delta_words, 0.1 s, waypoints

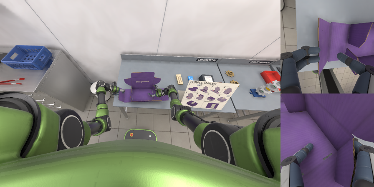R 119 912 495, -64 51 57, 48 -32 82, 76, tips 0 -46 146, 12 46 147, -12 46 146. L -204 876 436, 29 95 12, 96 -29 0, 39, tips 0 32 129, 12 -24 129, -12 -24 128. Base. Camera 944, 0 90 44, 100 0 0

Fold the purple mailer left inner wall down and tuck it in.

R left 2 down 7 near 2 cw 1 tipright 1 open 1t500494500i500493500m500497501 L left 19 down 11 tipright 1 open 4t500500500i500495501m500496505 B500500500
